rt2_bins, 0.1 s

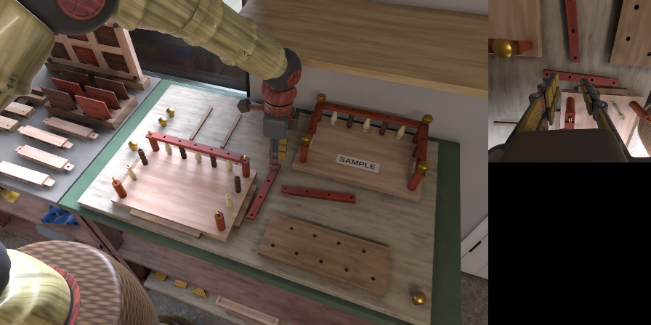R 475 -427 940, 0 1 -100, -99 15 0, 38. Camera -93 -439 1623, 62 11 -77, 11 -99 -5

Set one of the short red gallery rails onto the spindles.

0 124 111 125 128 129 130 181
